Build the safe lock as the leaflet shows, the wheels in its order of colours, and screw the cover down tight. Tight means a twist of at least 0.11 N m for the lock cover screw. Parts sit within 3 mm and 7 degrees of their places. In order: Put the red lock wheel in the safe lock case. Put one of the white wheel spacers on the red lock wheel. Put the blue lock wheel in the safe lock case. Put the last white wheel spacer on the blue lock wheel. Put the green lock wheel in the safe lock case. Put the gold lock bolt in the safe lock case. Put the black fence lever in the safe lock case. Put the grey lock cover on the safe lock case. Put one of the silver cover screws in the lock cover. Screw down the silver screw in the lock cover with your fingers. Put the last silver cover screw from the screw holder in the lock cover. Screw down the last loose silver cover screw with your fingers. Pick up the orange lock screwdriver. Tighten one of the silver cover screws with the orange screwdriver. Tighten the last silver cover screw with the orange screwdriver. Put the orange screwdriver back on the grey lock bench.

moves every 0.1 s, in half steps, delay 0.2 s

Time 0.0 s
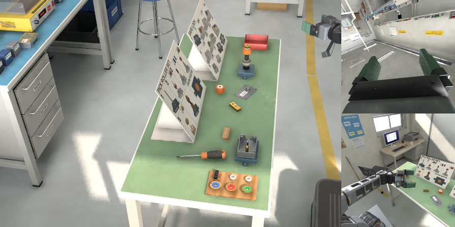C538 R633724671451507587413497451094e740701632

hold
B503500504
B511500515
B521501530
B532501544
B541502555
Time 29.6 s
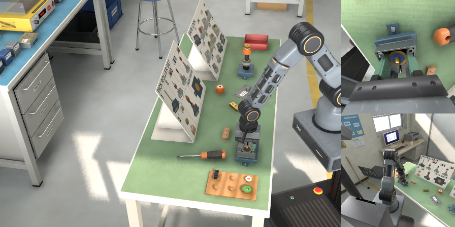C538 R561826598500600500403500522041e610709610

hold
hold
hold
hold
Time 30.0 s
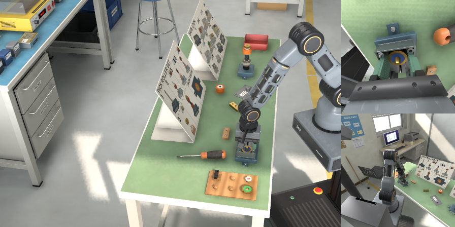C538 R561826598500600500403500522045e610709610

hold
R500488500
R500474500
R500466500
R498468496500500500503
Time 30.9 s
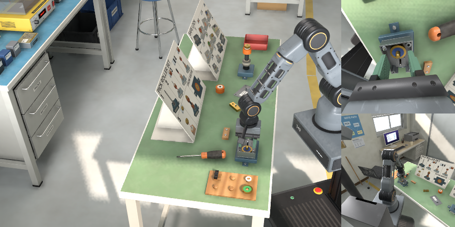C538 R561819596500600500402500521045e615706611

R489500397499476499500
R490502396499476499492
R492516411500480500500
R493532428500484500500
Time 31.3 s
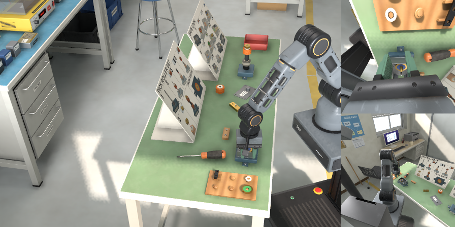C538 R558817576500600500400500506033e613709603

R495538458497490500500
R498536482
R498522496
R500508500500500500500
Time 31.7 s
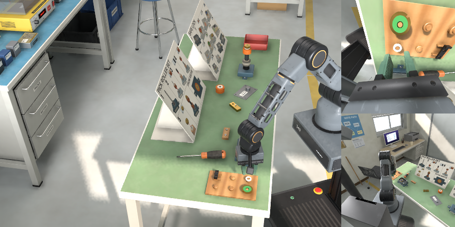C538 R557822561500600500400500494029e609715594

hold
hold
hold
hold
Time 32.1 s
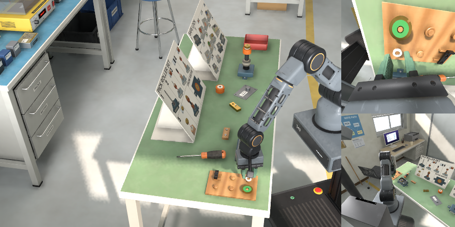C538 R557825560500600500400500493029e608716593

R500500500
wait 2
R500512500
R500522500
R501524501
R501518501
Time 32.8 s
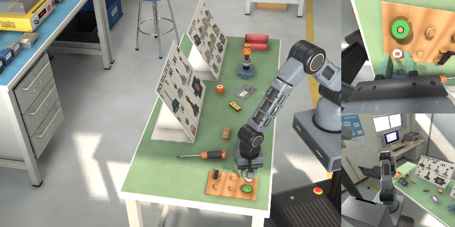C538 R557827560500600500400500493029e607717592

hold
hold
R500500500500500500483
hold
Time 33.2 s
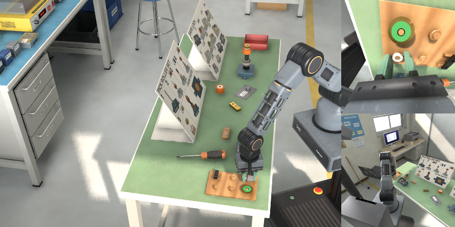C538 R557830561500600500400500493029e606719591

hold
hold
hold
hold
hold
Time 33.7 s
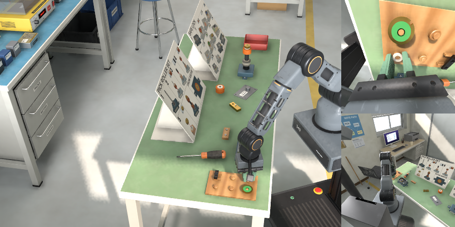C538 R557830560500600500400500493022e606719591

hold
R500486500
R500470500
R500448508
R502438521500502500500
R503450552500512500500
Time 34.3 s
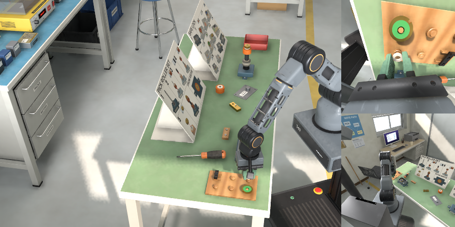C538 R557824561500600500400500493022e609716593

R508474583500522500500
R508490600500524500500
R510498604501524499500
R510502599503524500500
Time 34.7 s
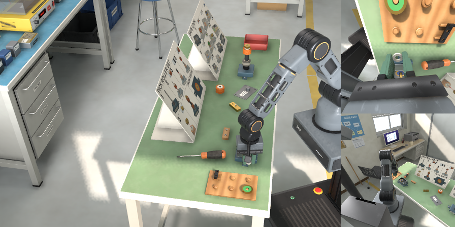C538 R558817574500600499400500504022e613710600

R508506592503524500500
R506510568500516500500
R503516541
R502512518
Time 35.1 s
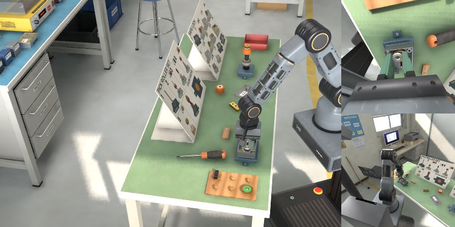C538 R560818594500600500402500521022e615706610

hold
hold
hold
hold
hold
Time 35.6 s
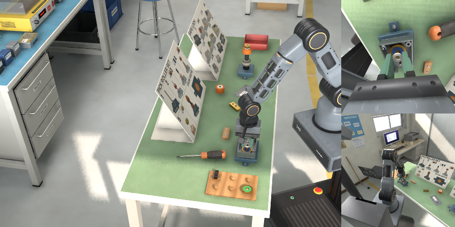C538 R561820598500600500402500522022e614706612

hold
R500506503500502500500
R500512503
R501514501
R501512501
R500516500
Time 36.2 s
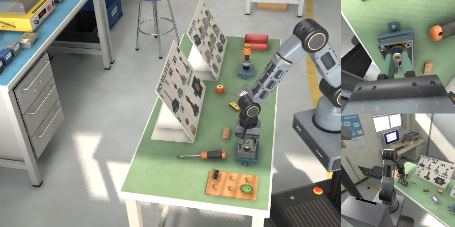C538 R561821598500600500403500523022e614707611

R500518500
R500512500
hold
hold
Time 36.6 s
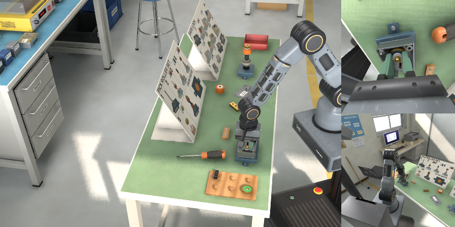C538 R561824598500600500403500523022e612708611

R500500500
R500500500500500500515
R500500500500500500505
hold
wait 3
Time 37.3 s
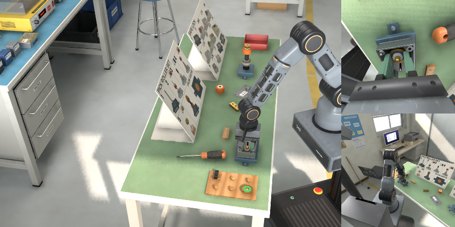C538 R561825598500600500403500523027e611708611

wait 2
R500488500
R500476500
R500468494
R496466483500502500505
R491476451501518499500
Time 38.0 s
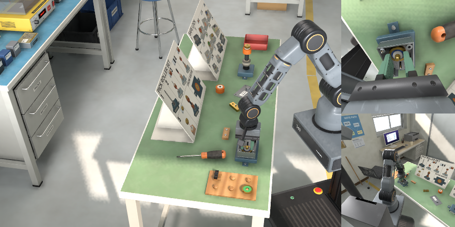C538 R561822598500600500403500523027e613707611

R487490423503534500509
R486498403501540501500
R485500399499540501509
R483500397500540500500
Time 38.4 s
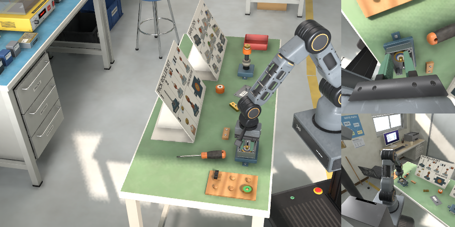C538 R559817586500600501408500538036e614708605

R483502397500542500504
R483502397499542501500
R485504399499540501503
R488516410500536500500
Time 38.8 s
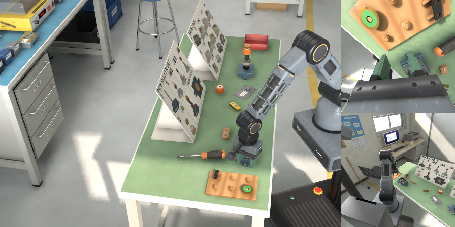C538 R556817566500600501421500561045e611712598

R489530430500528500500
R493536458497516500500
R496536483497506500500
R500522497
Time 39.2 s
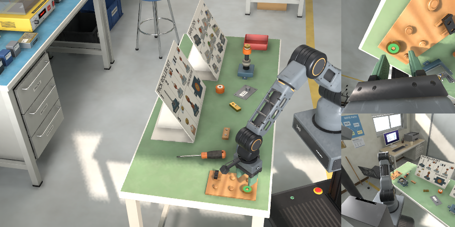C538 R553820547500600501440499580048e607720587

R500508500
hold
hold
hold
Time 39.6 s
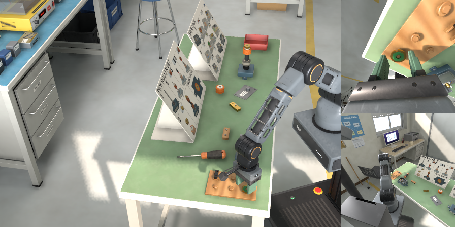C538 R553825545500600500442500581048e605723585

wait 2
R500510500500498500500
R501522501500496500500
R501526501
R501520501
R500510500
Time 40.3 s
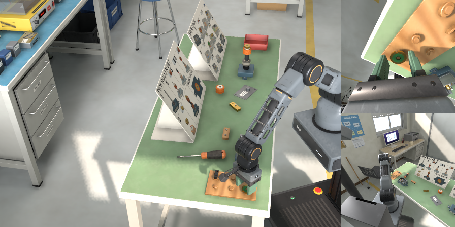C538 R552827545500600500441500580048e605724585

hold
hold
R500500500500500500484
hold
hold
